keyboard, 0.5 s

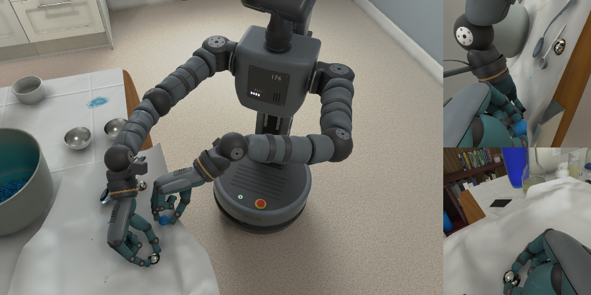R -158 727 300, 60 70 -38, -54 1 -84, 9, tips 15 29 124, 15 63 125, 6 44 68, -10 41 61, -21 40 55. L -128 693 376, -25 78 -57, 97 24 -9, 9, tips 14 -30 125, 15 -65 126, 7 -43 69, -10 -41 61, -22 -40 55. Camera 741, 0 77 64, 100 0 0

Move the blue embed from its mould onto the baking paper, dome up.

R> x9 L> a31 f14 w58 k7 e14 l5 x9
